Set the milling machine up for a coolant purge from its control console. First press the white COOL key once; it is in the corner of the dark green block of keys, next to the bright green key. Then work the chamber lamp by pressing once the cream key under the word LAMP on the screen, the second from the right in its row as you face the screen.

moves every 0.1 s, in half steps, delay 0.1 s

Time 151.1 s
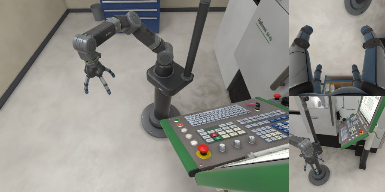C554 R435662397500600500565500424150t500414647i586500647m500586647r414500647e477622475

hold
Rt500508503i496500502m500496502r504500502
Rt500537510i481501507m500481507r519501507
Rt500569507i458503510m500458510r542502510
Rt500591489i447504507m499447507r553503507
Rt500578476i451503502m499451502r549502502
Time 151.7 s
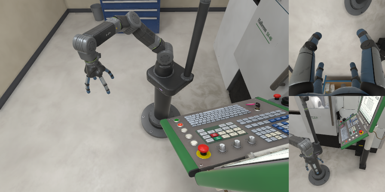C554 R435662397500600500565500424104t500449657i569501653m500569653r431501653e477622475

Rt500545478i469502499m499469499r531501499
Ri494501500m500494500r506500500
Rt500505496i497500499m500496499r503500499
Rt500498501i495498492m500489491r505499492
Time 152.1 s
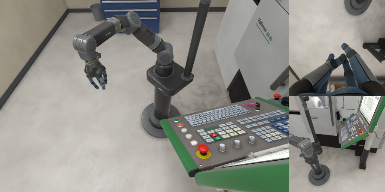C554 R435662397500600500565500424000t500521637i525504656m499528657r475503656e477622475

Rt500492505i492497475m501489473r508498474
Rt500481510i499496458m501492457r501498458
Rt500481510i505497464m501498459r494498462
Rt500483509i508499477
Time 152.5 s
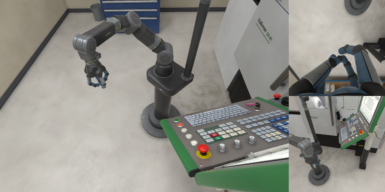C554 R435662397500600500565500424000t500520636i514501632m499528641r486501632e477622475

Rt500494502m500503490
Rt500496501i503500497m500503497r497500497
Ri502500498m500501498
R510496491t500498501
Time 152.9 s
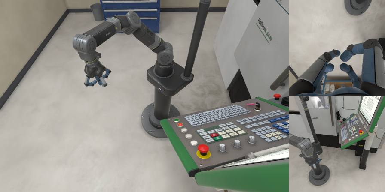C554 R435662397500600500565500424005t500502646i522500609m500523611r478500609e477622475

R528492481498498499500
R553484462496496500500
R575476447495492502500
R594470431493490501500
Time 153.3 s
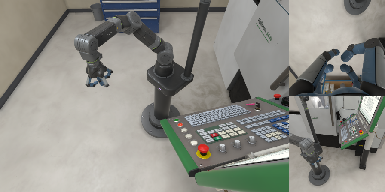C554 R439661394500600499566499424007t500500647i523500608m500523609r477500608e478621474

R603468426490490502500
R605468427488490502500
R607468428487490501500e524486475
R607470428487488501500e520490474
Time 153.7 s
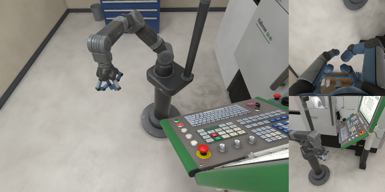C554 R455656382499600494570496428007t500500647i523500608m500523609r477500608e483617470

R608470429485488500500
R608468429482486501500
R608468429482486501500
R608470429480486502500
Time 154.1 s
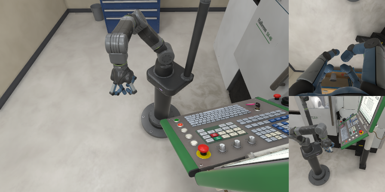C554 R474651369499599485575491434007t500500647i523500608m500523609r477500608e487616465

R608472431478486501500
R608472431476486501500
R610472431476486501500
R611472432476486501500
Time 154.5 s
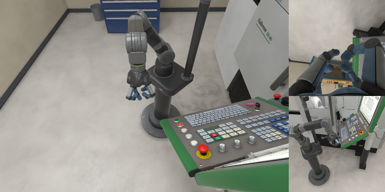C554 R493645357500596473580484442007t500500647i523500608m500523609r477500608e492614461

R611472434474486500500e521498470
R610474431474486500500
R610474431474486500500
R611476432473486502500
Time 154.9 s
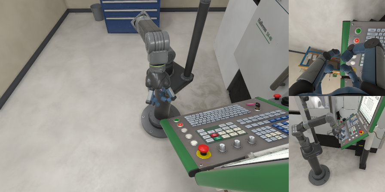C554 R512640345502591459585477452007t500500647i523500608m500523609r477500608e496613455

R611478434471486501500
R612480435472486499500
R612482435474488500500
R612484435474488500500
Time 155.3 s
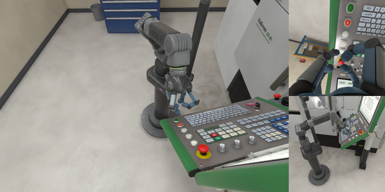C554 R532636333506584446588471464007t500500647i523500608m500523609r477500608e502613449

R610486436477490499500
R595492445483492499500
R575496456
R549500471496498500500
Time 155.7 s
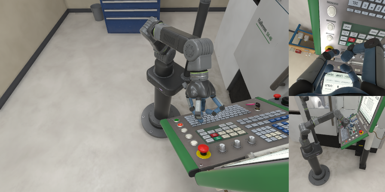C554 R551634321510576436590466473007t500500647i523500608m500523609r477500608e509615440

R525504482
hold
R500504496
hold
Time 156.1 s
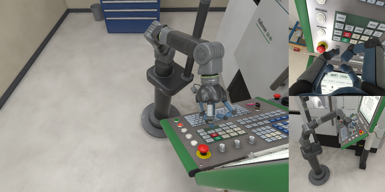C554 R558634317510575435590466475007t500500647i523500608m500523609r477500608e512616436

hold
R500500500
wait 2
R496516494
R494536489
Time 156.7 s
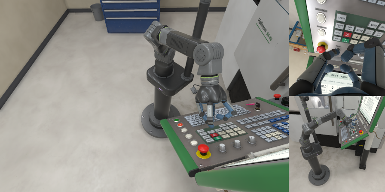C554 R557634317510575434590466475007t500500647i523500608m500523609r477500608e512617436

R492556479
R496562474
R498554473
R503542477
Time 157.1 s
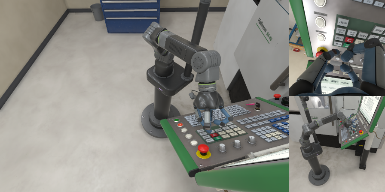C554 R556642314510575435590466475007t500500647i523500608m500523609r477500608e510618435

R503530482
R504522486
R501514492
hold
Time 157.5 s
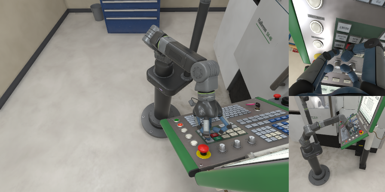C554 R557648311510575435590466475007t500500647i523500608m500523609r477500608e510620432

hold
hold
R501482507498500499500t500498501
R501456513492500499500
R509422504480498496500t500498501
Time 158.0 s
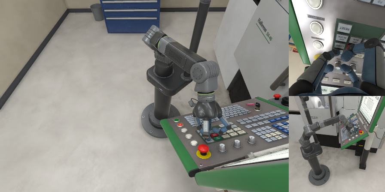C554 R557648311510575434590465475006t500501646i523500608m500523609r477500608e510620432

R519406480468496493500
R533404449459494489500t500501500
R539414428455494489500t500501500
R539436414457496488500
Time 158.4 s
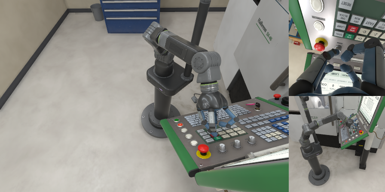C554 R560633308514563424589459482008t500499647i523500608m500523609r477500608e511617435

R538454412463496491500
R529476421475498494500
R521492435
R511502453
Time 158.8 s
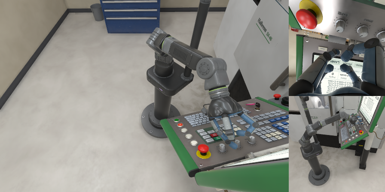C554 R566624293519544412587451495007t500500647i523500608m500523609r477500608e516622427

R508504466
R503504482
R501502492
Rt500499500
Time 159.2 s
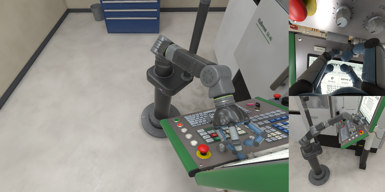C554 R568624286519542411587451495006t500501647i523500608m500523609r477500608e521627421

hold
hold
R497494518
R490484544
R483466575t500499501
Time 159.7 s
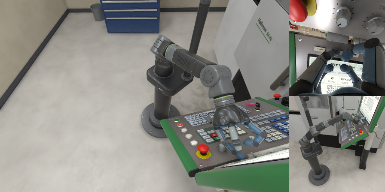C554 R568623288519542411587451495007t500500646i523500608m500523609r477500608e520627421

R477452595e451442586
R477438601
R478432597
R484438578
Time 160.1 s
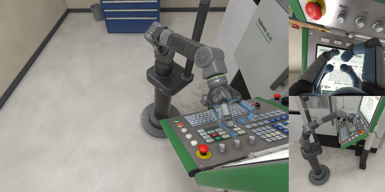C554 R564615303519542411587451496008t500499647i523500608m500523609r477500608e512617435

R488450558
R494472530
R498486514
hold
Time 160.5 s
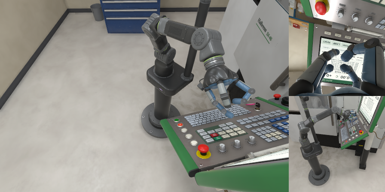C554 R562607313519542411587451495008t500499647i523500608m500523609r477500608e510612445

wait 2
Ri500500501r500500501
Rt500488504i503500511m500503511r497500511
Rt500461509i520500531m500520531r480500531
Rt500433504i546500537m500546537r454500537
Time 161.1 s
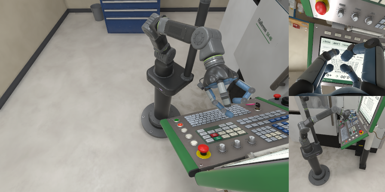C554 R562607313519542411587451495010t500497648i524500611m500524611r476500611e510612445

Rt500430496i556500526m500556526r444500526
Ri540500509m500540509r460500509
Rt500477492i523500499m500523499r478500499
Rt500492496r491500498
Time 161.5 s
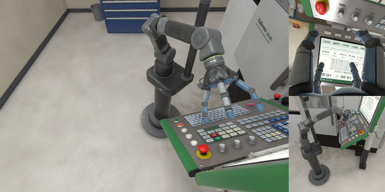C554 R562607313519542411587451495140t500422650i577500648m500578648r423500648e510612445

Rr495500499
hold
hold
hold
